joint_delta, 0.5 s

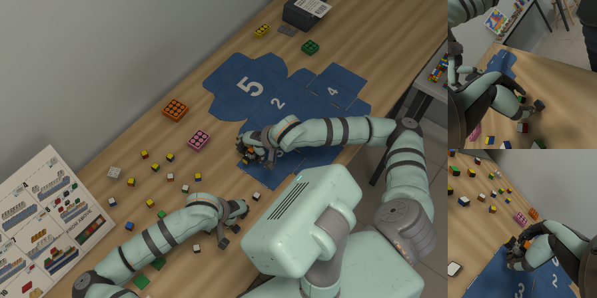R joints 61 60 -48 121 74 -86 74, 509 -143 94, 0 0 -100, 93 38 0, 50, tips 13 8 105, 19 71 106, 5 71 105. L joints 63 40 -58 125 82 -79 33, 368 -15 59, 0 0 -100, -19 98 0, 17, tips 12 -18 104, 13 -61 105, 5 -36 62. Torso joints 184. Base. Camera -49 247 1185, 47 -26 -84, -49 -87 -1

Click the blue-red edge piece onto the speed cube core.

R500500500500500500500485t503544485i499478497m500478493 L485498495496481507495499t500500500i500501500m500500500 B500500500
